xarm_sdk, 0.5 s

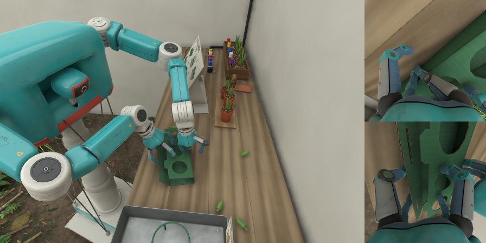R 443 50 44, 36 21 -91, 91 -28 29, 80, tips 0 -47 123, 46 0 123, 0 46 123, -46 0 123. L 530 103 23, 12 5 -99, 50 -87 1, 0, tips 0 -20 113, 40 0 123, 0 -26 132, -17 0 130. Camera 728 -400 656, -32 69 -65, 91 41 -1
right.set_servo_cartesian([443.4, 49.7, 44.2, 162.2, -17.1, 78.3])
right.set_gripper_position(541)
right.move_thumb(0.0, -47.2, 123.2)
right.move_index(46.3, 0.0, 123.4)
right.move_middle(0.0, 46.4, 123.1)
right.move_ring(-46.4, 0.0, 123.2)
left.set_servo_cartesian([530.0, 103.3, 23.4, 179.3, -7.5, 29.9])
left.set_gripper_position(0)
left.move_thumb(0.0, -20.0, 113.4)
left.move_index(39.9, 0.0, 123.4)
left.move_middle(0.0, -26.0, 131.8)
left.move_ring(-16.8, 0.0, 130.4)

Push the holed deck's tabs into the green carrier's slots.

right.set_servo_cartesian([443.9, 49.8, 43.2, 162.3, -17.0, 78.3])
right.set_gripper_position(529)
right.move_thumb(0.0, -46.8, 123.3)
right.move_index(44.6, 0.0, 123.6)
right.move_middle(0.0, 45.2, 123.1)
left.set_servo_cartesian([530.0, 103.4, 14.7, 179.0, -0.1, 30.4])
left.move_thumb(0.0, -23.3, 110.6)
left.move_index(40.0, 0.0, 123.4)
left.move_middle(1.0, -22.0, 130.6)
left.move_ring(-17.7, 0.0, 130.5)
